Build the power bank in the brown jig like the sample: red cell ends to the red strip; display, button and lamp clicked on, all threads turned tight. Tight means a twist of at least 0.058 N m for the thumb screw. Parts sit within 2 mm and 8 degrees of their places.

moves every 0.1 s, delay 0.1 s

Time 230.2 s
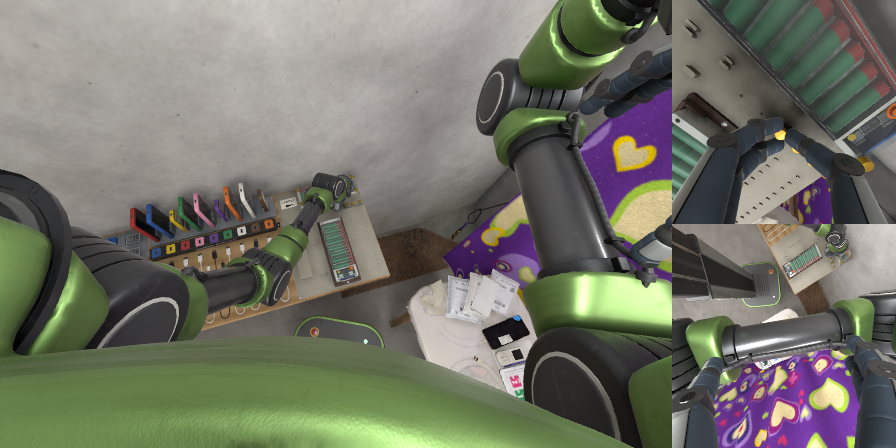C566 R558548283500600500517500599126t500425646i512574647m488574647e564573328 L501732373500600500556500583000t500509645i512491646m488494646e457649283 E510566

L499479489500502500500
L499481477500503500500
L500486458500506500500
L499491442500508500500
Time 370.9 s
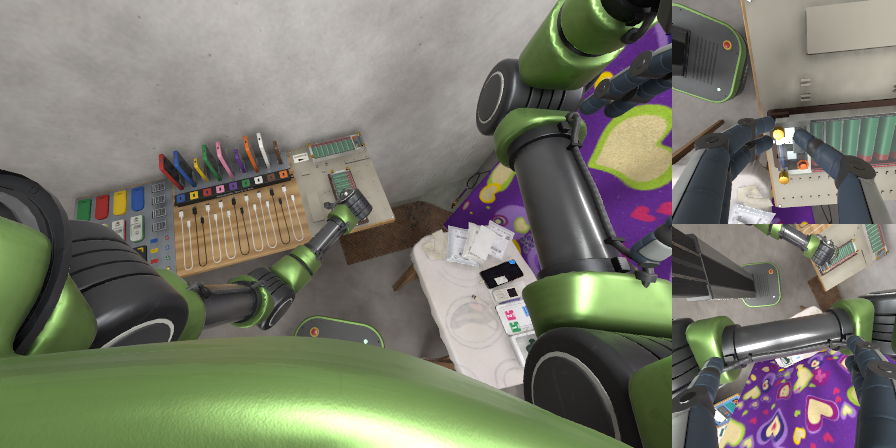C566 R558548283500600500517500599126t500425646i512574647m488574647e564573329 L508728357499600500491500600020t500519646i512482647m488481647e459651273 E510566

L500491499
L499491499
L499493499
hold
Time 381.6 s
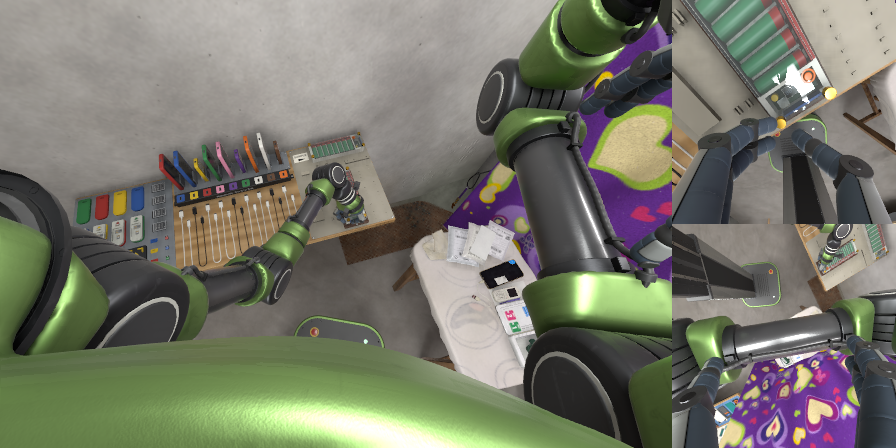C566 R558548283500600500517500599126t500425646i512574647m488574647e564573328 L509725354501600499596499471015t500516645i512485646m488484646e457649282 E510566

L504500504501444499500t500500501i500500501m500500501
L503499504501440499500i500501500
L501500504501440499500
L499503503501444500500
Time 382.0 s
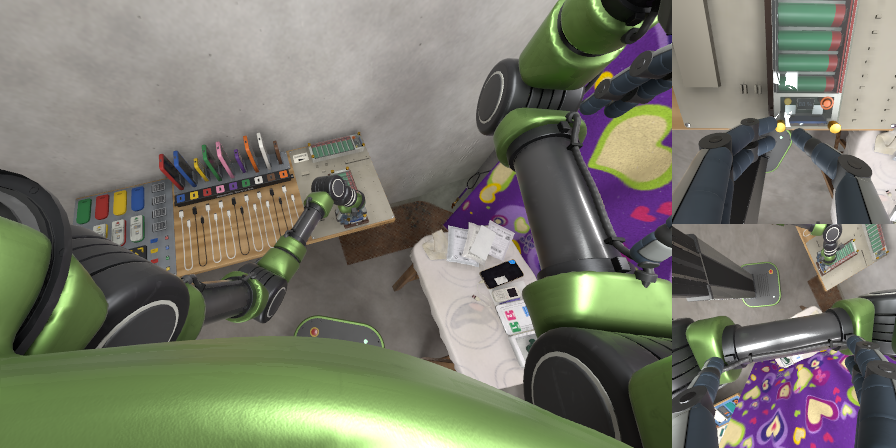C566 R558548283500600500517500599126t500425646i512574647m488574647e564573329 L510726356501600500593499537015t500516646i512485647m488484647e454652273 E510566

L498505502500453501500
L498506501500464501500
L499504500500478500500
hold
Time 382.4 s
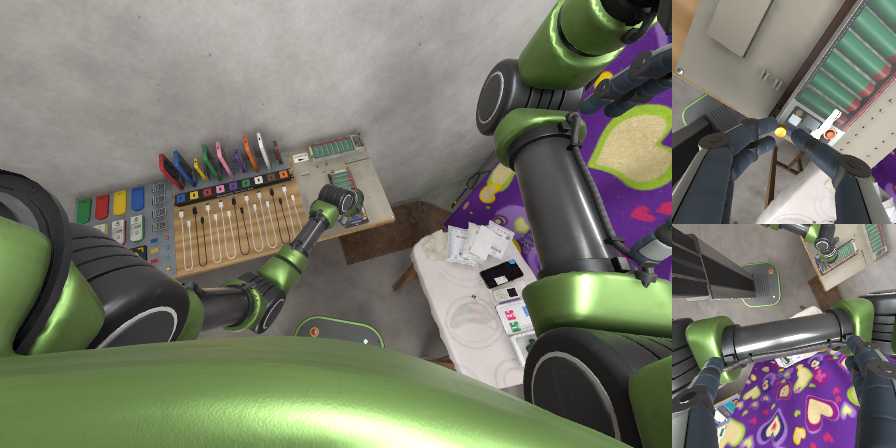C566 R558548284500600500517500599126t500425646i512574647m488574647e564573328 L509728356500600500565500576015t500516646i512485647m488484647e454652270 E510566

L499500498
hold
hold
hold
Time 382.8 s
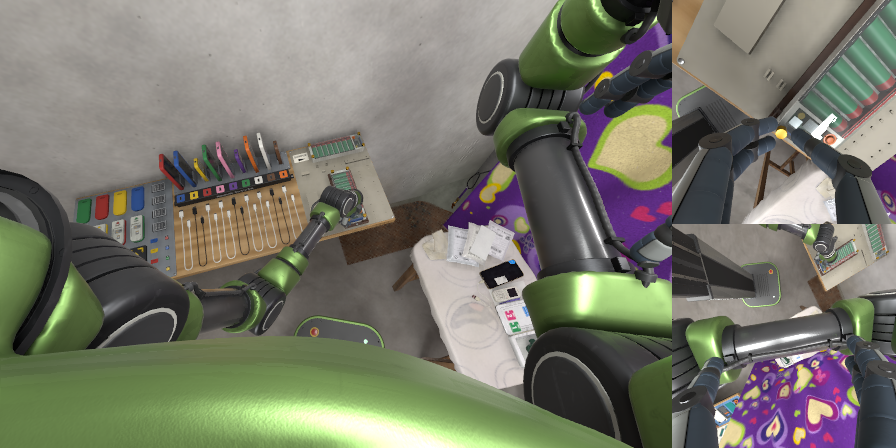C566 R558548283500600500517500599126t500425646i512574647m488574647e564573329 L509728356501600500564499576015t500516646i512485647m488484647e454652270 E510566

L499501499500500501500t500494500i500505500m500505500
L499502499499500501500
L500501499t500494500i500505500m500506500
L501500499t500499500i500505500m500506500
L501500499500503500500i500502500m500506500
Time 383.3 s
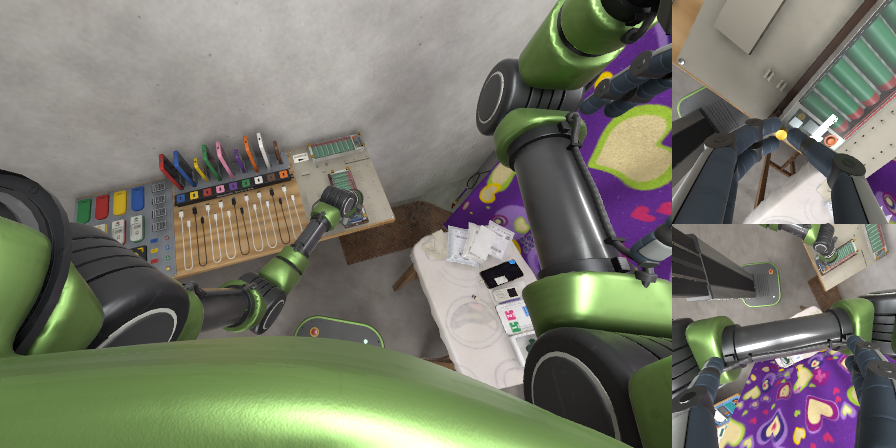C566 R558548284500600500517500599126t500425646i512574647m488574647e564573328 L509728356500600500564501576005t500511646i512489647m488490647e454652271 E510566

L501500499501508500500t500497499m500501499
L502500500501517499500t500494497i500504498m500502498
L502499499501526499500t500491496i500507497m500504497
L502499499501538499500t500490496i500508496m500506497
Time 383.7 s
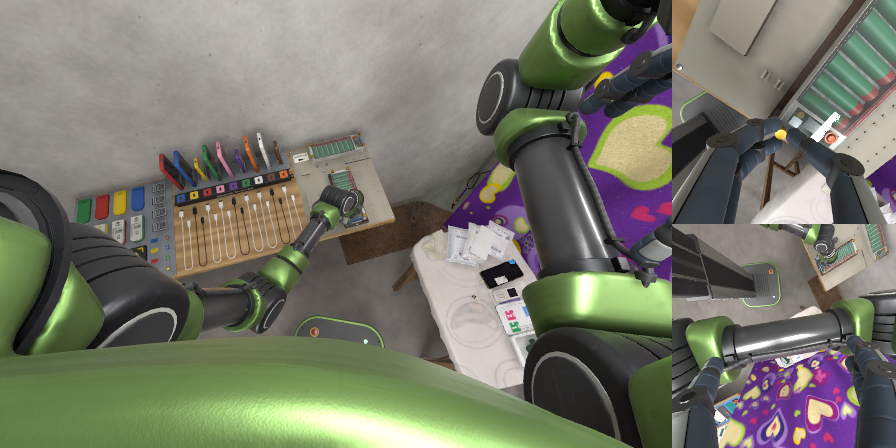C566 R558548284500600500517500599126t500425646i512574647m488574647e564573329 L510728356500600500576500565002t500509645i512489647m488492646e455652271 E510566

L502498498501548499500i500508497
L502498497500557499500m500504499
L500498496500561499500m500504499
L500498496500563499500
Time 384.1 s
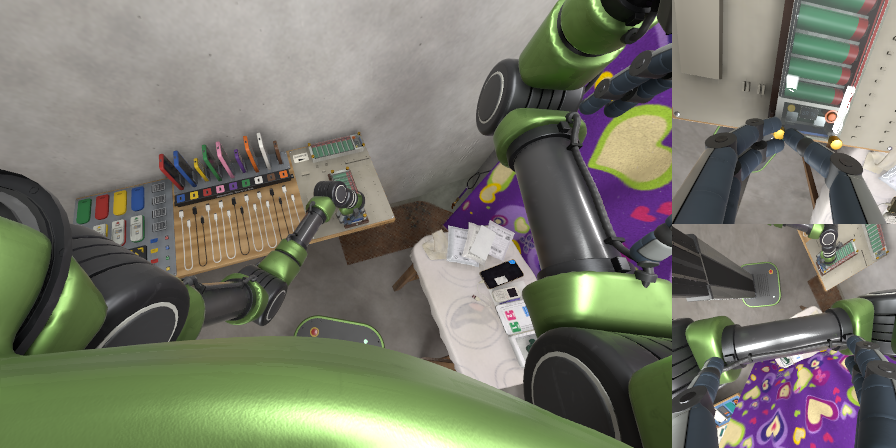C566 R558548283500600500517500599126t500425646i512574647m488574647e564573328 L510728355500600500600500510000t500508645i512489647m488494646e456650278 E510566

L499499496500563499500
L499499496499564500500
L498499496499564500500
L498499496499564500500
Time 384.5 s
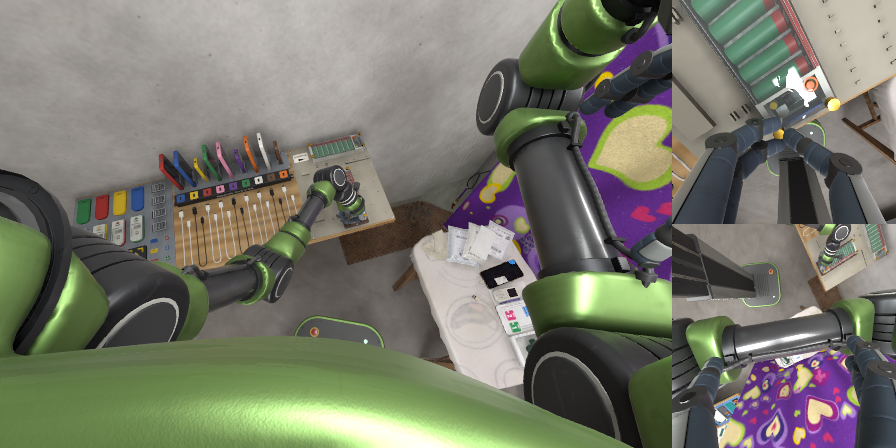C566 R558548283500600500517500599126t500425646i512574647m488574647e564573328 L510728355500600500580500440000t500508645i512488647m488494646e461646290 E510566

L497499496499563500500
L497499497499563500500
L497499497500563501500
L497499498500563501500
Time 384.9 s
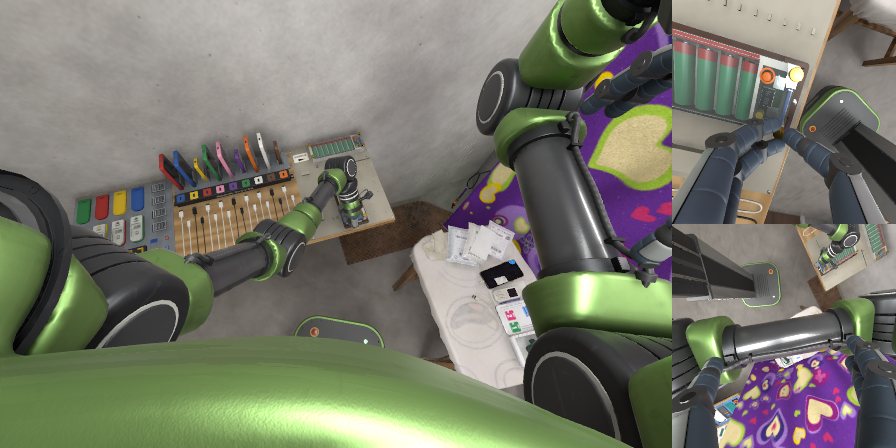C566 R558548283500600500517500599126t500425646i512574647m488574647e564573328 L509728354501600500518499402000t500507645i512489647m488494646e468638300 E510566

L497499498500564501500
L497499499500564501500
L497499500500564501500
L497499500500564501500
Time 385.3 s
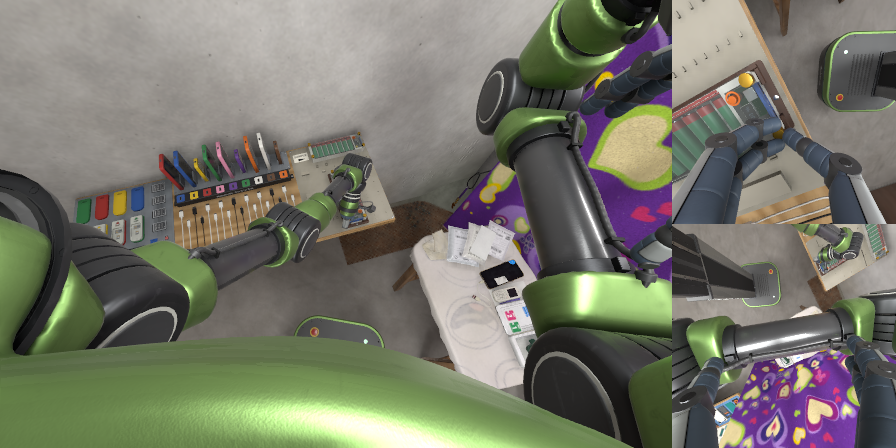C566 R558548283500600500517500599126t500425646i512574647m488574647e564573328 L508728354500600499455500411000t500507645i512489647m488494646e475634303 E510566

L497499500500564501500
L498499500500564501500
L498499501501564501500
L499498501501564500500
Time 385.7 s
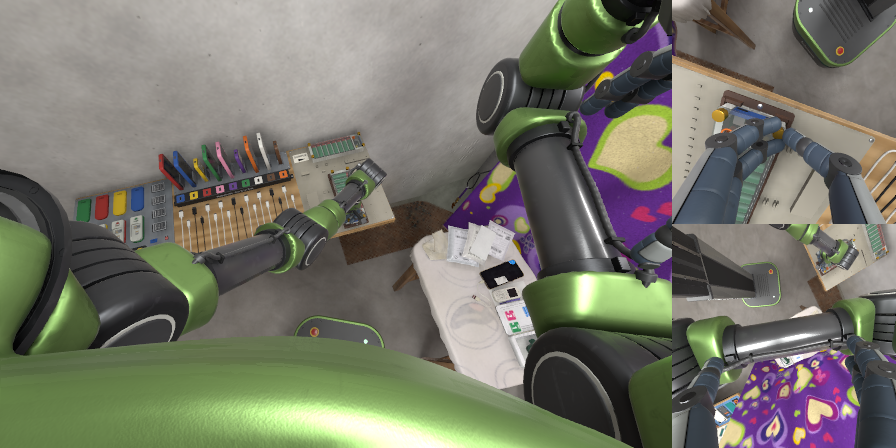C566 R558548283500600500517500599126t500425646i512574647m488574647e564573328 L507728355500600499407499464000t500507645i512489647m488495645e476638296 E510566

L499498501501564500500
L500498501501564500500
L501499501502565500500
L501499501502565500500
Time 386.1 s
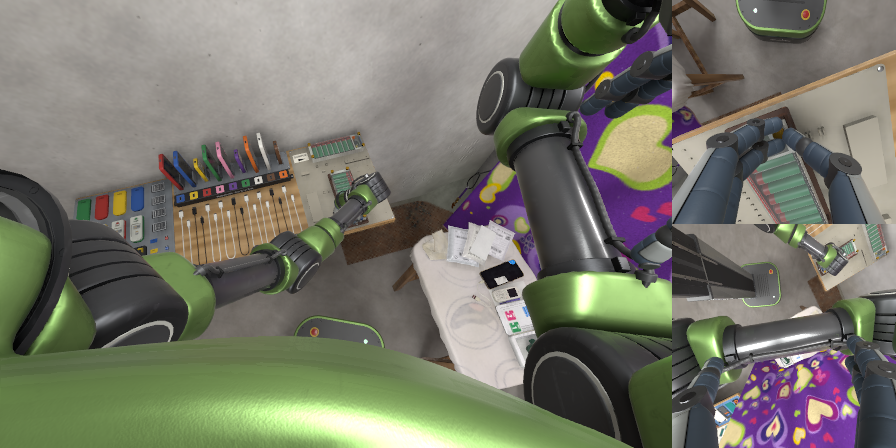C566 R558548283500600500517500599126t500425646i512574647m488574647e564573328 L507728356500600498407500537000t500507645i512490647m488495645e470645285 E510566

L502498501502565500500
L502498501502564500500
L502498501502564499500
L503498500502562499500
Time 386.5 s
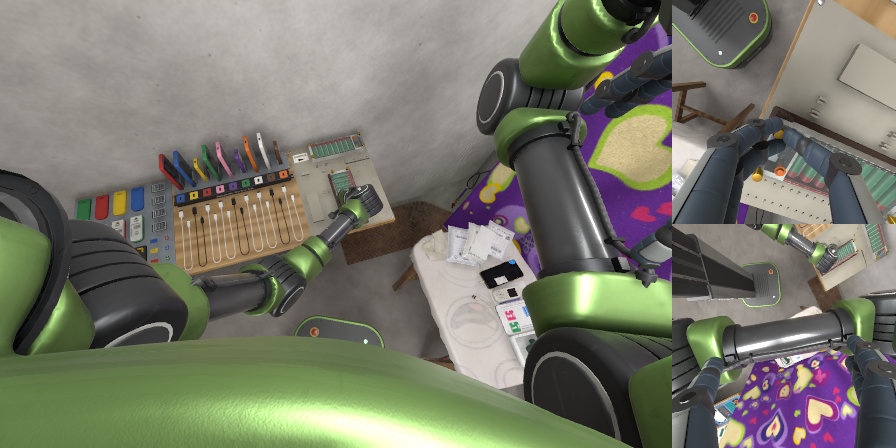C566 R558548283500600500517500599126t500425646i512574647m488574647e564573328 L508728357499600499457500590000t500508645i512490647m488496645e462650275 E510566

L503499499502559499500
L502499499501550499500
L502499498501541498500
L501499498500529498500
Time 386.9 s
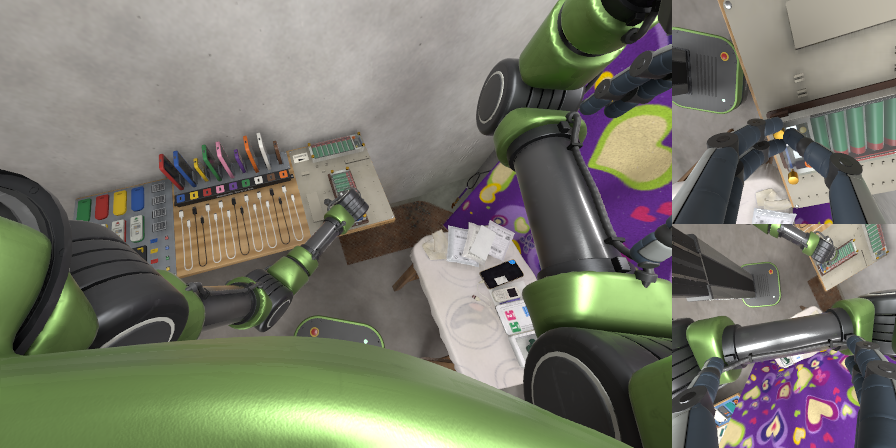C566 R558548283500600500517500599126t500425646i512574647m488574647e564573328 L509728357499600499526501597000t500508645i512490647m488496645e457652271 E510566

L501499498500519499500
L500499498500510499500
L500499498
hold
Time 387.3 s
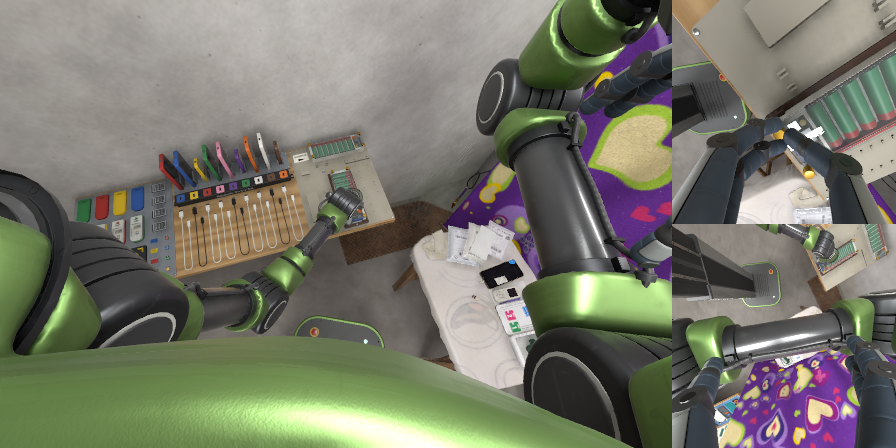C566 R558548283500600500517500599126t500425646i512574647m488574647e564573328 L509728357499600499542501591000t500508645i512490647m488497645e455652270 E510566

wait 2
Lt500496499i500504499
L500499498501499499500t500499500i500501500
L499497499501491499500t500502500i500499500m500498500
L499494500502480499500t500503499i500497499m500497500
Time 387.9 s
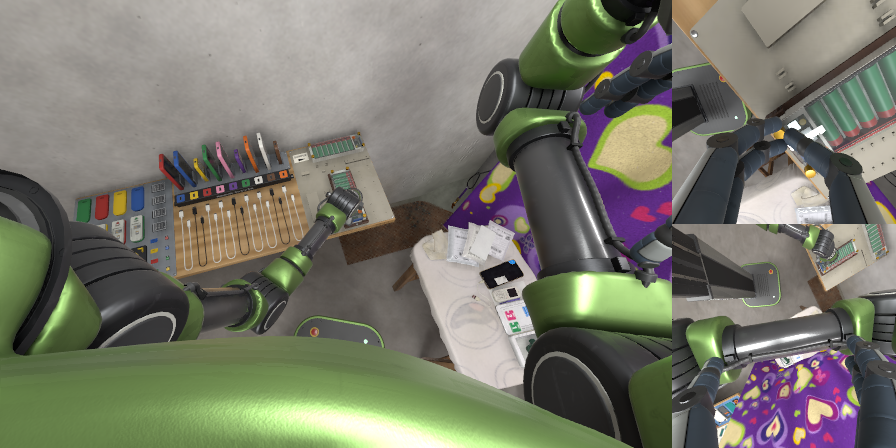C566 R558548283500600500517500599126t500425646i512574647m488574647e564573328 L509728357500600500540500592000t500509646i512489647m488497644e455652270 E510566

L498491501502465500500t500503499i500496499m500495500
L498490501502454500500t500505500i500494500m500490502
L498494500501446500500t500505501i500497500m500490502
L499500499500444500500i500499500
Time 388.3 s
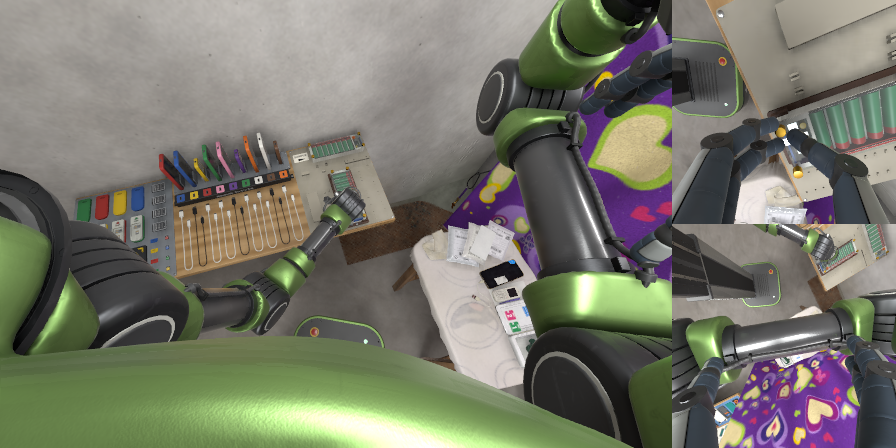C566 R558548283500600500517500599126t500425646i512574647m488574647e564573329 L508726357500600500502500600009t500514645i512484647m488491645e458652272 E510566

L499505498500449500500m500496501
L500505498499459500500t500501500
L499504498499474500500
Lm500499500
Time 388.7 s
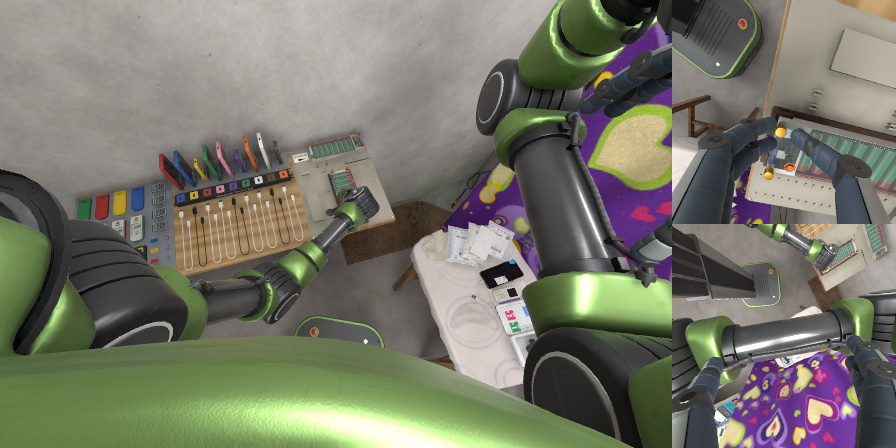C566 R558548283500600500517500599126t500425646i512574647m488574647e564573328 L508728356500600499446500584015t500516646i512484647m488485646e464649277 E510566

L499500498500496500500
hold
hold
hold
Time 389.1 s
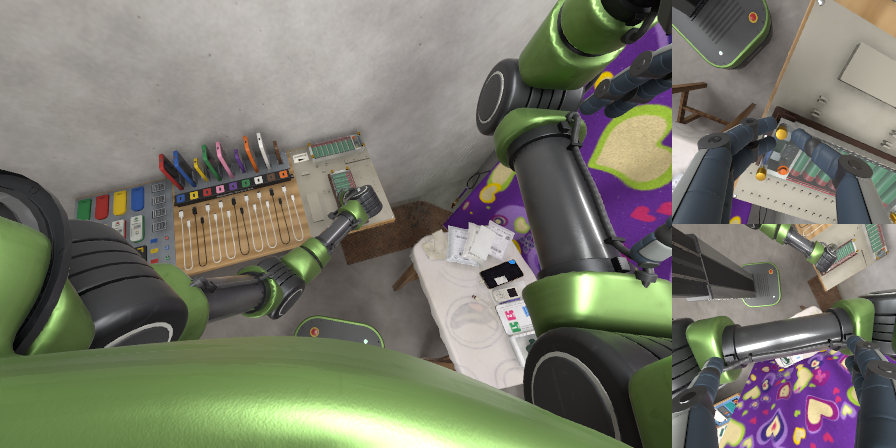C566 R558548283500600500517500599126t500425646i512574647m488574647e564573329 L508728356500600499443500582015t500516645i512484647m488485646e464649278 E510566

hold
hold
L501500500
hold
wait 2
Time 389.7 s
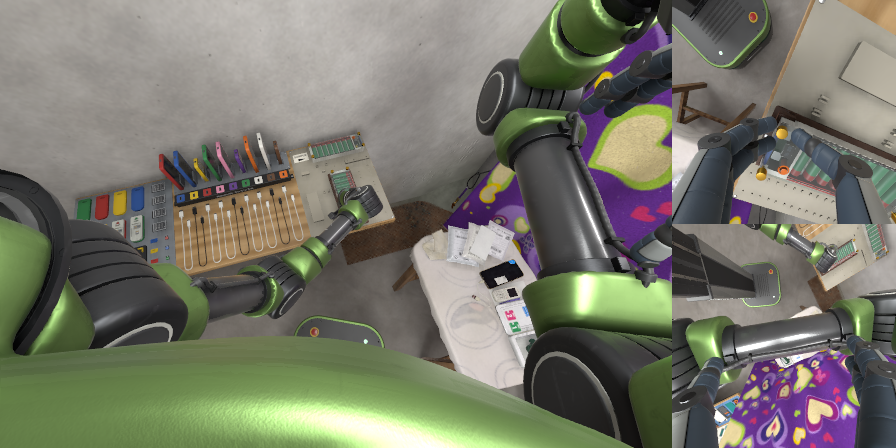C566 R558548283500600500517500599126t500425646i512574647m488574647e564573328 L508728356500600499443500582015t500516645i512484647m488485646e465649278 E510566

L499499499t500496500i500504500m500503500
L498500499501501499500t500495500i500505500m500504500
L498500500t500495500i500505500m500504500
L498500500t500495500i500505500m500504500
L499499500500504500500t500495500i500505500m500504500
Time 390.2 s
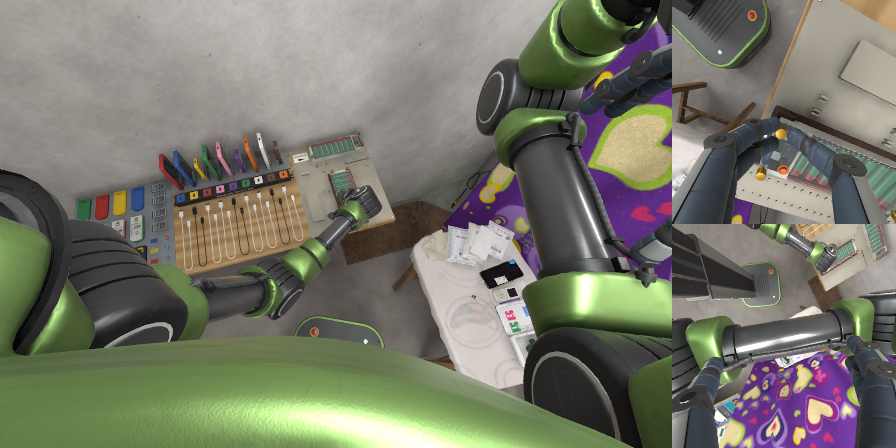C566 R558548283500600500517500599126t500425646i512574647m488574647e564573329 L508728357501600500443500582005t500511646i512488647m488489646e464649278 E510566

L499499500500509500500t500500499i500501500m500504501
L500499501501519501500t500501499i500500499m500505500
L500499501501528500500t500498500i500503499m500503500
L501499501501538500500t500495499i500506498m500502498
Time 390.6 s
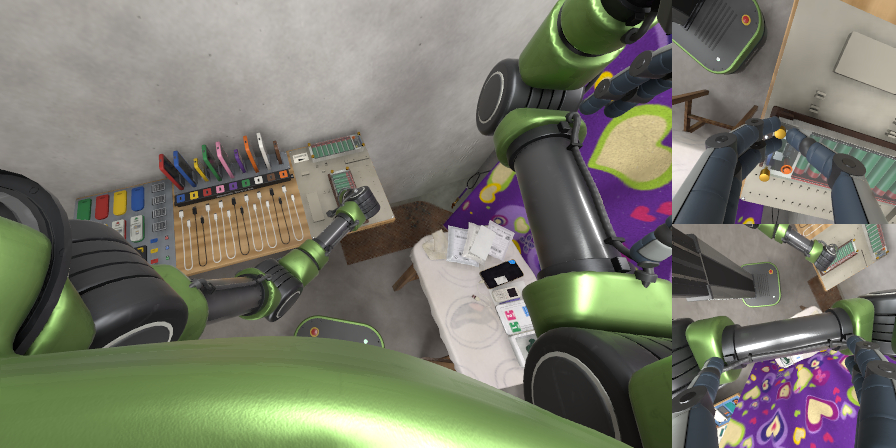C566 R558548283500600500517500599126t500425646i512574647m488574647e564573329 L508728357500600500459500591004t500511645i512488647m488492647e462650276 E510566

L501499501501544500500t500492497i500509497m500504497
L501499500501546500500t500491496i500511496m500505497
L501499500501544500500t500493497i500509496m500504498
L501499499500538499500t500495498i500508497m500502499
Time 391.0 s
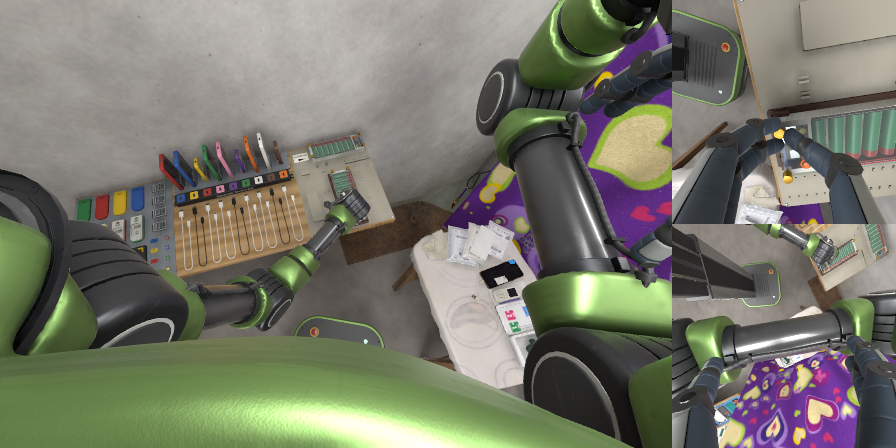C566 R558548284500600500517500599126t500425646i512574647m488574647e564573329 L509728357500600500510500600000t500508645i512489647m488494646e457652271 E510566

L500500499500532500500i500507497
L500499498500523500500
L500499498500515500500
L500499498500508500500
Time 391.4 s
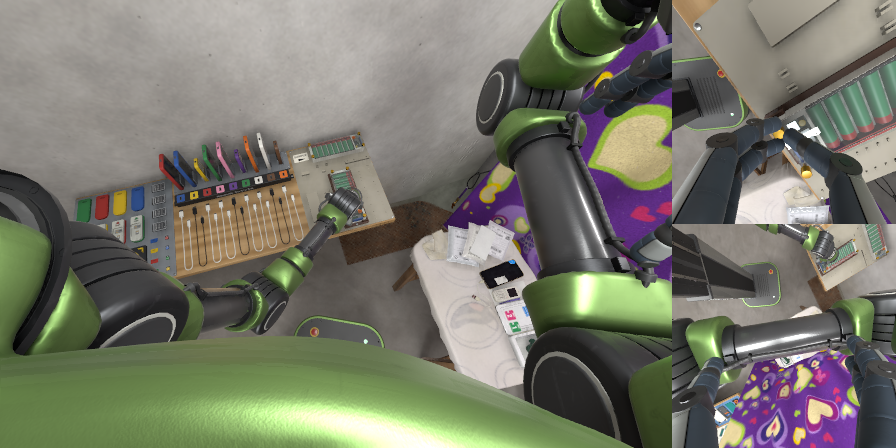C566 R558548283500600500517500599126t500425646i512574647m488574647e564573328 L509728357500600500541500591000t500508645i512489647m488495645e455652270 E510566

L499500499
hold
hold
hold
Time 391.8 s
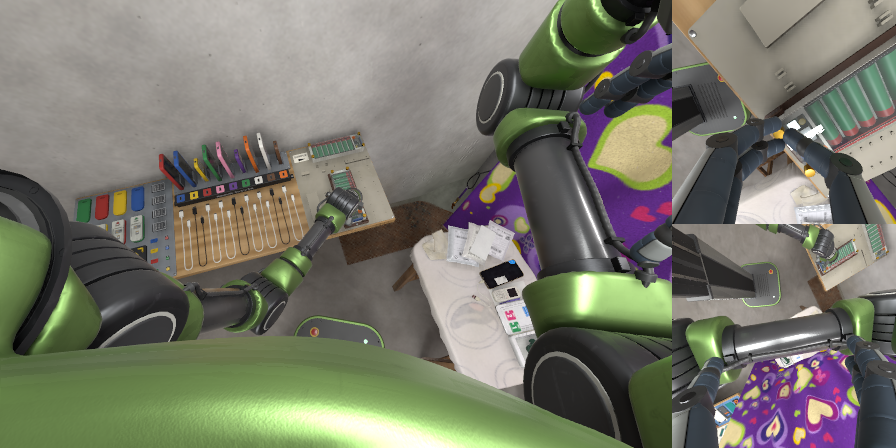C566 R558548283500600500517500599126t500425646i512574647m488574647e564573329 L509728357500600500542500591000t500508645i512489647m488495645e455652270 E510566

hold
hold
L499500498
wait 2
Lt500497499i500504499
Lt500499500i500500501m500499500
Lt500501500i500498500m500498500
Lt500503499i500497499m500497500
Lt500504499i500496499m500495500
Lt500506500i500495500m500492501
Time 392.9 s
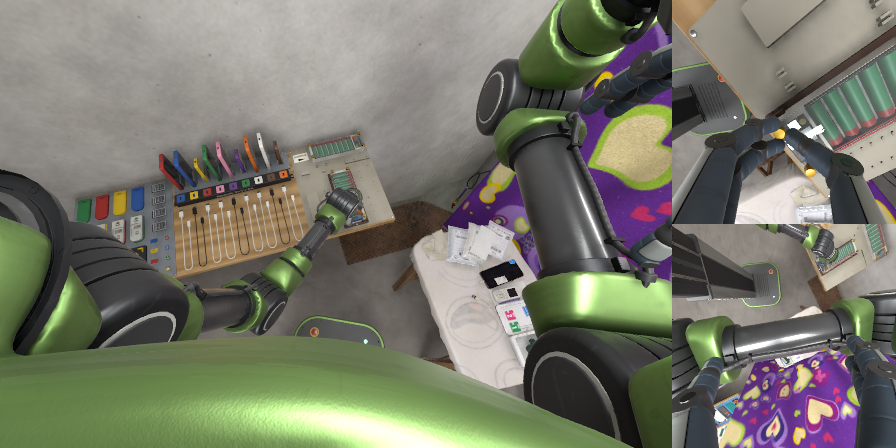C566 R558548283500600500517500599126t500425646i512574647m488574647e564573328 L509728357500600500542500591003t500510645i512487647m488494644e455652270 E510566

Lt500505501i500496500m500489502
Li500499500m500490502
L499496499t500502501i500501500m500496502
L499492499t500502501m500500501
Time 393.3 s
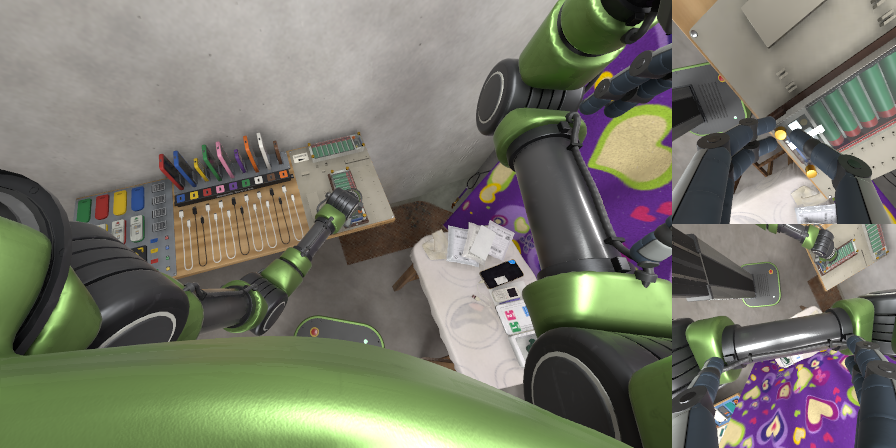C566 R558548283500600500517500599126t500425646i512574647m488574647e564573329 L509728357500600500542500591015t500515645i512483647m488484646e455652270 E510566

L499487499t500501500
L500485499
L500487499
hold
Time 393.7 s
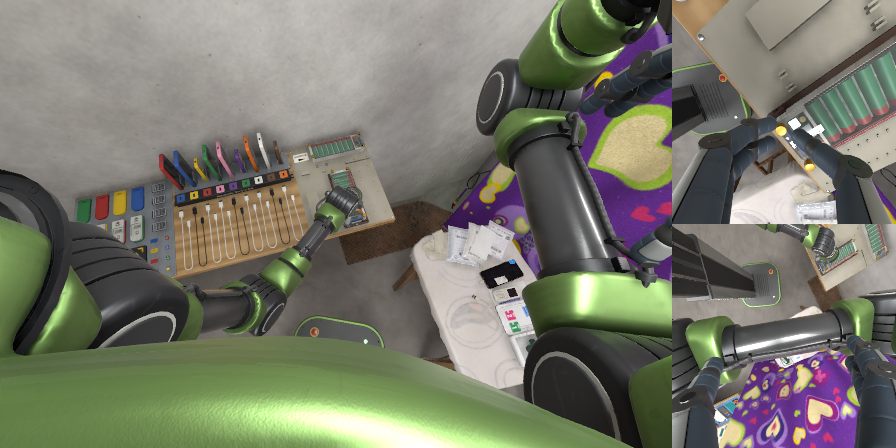C566 R558548283500600500517500599126t500425646i512574647m488574647e564573329 L509724357500600500542500591015t500517645i512484647m488484647e454652269 E510566

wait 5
L500499500
hold
hold
L500499499
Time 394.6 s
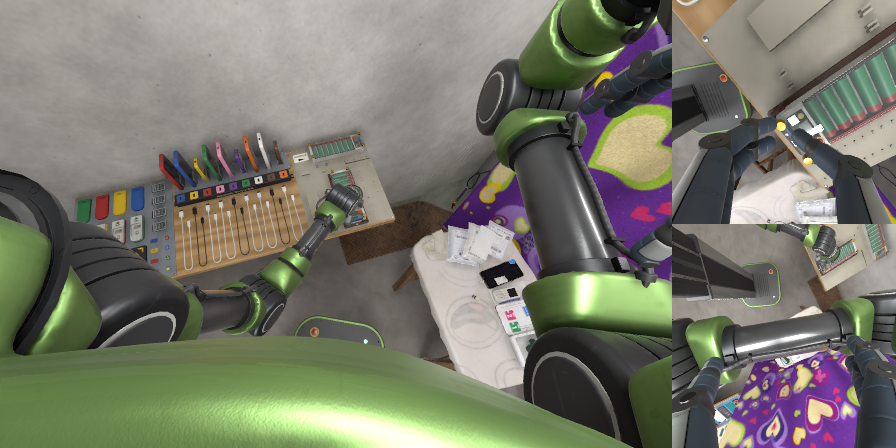C566 R558548283500600500517500599126t500425646i512574647m488574647e564573329 L509723357500600500542500591015t500517645i512484647m488485647e455652269 E510566

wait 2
B504500500
B513500500
B524500500
B531500500
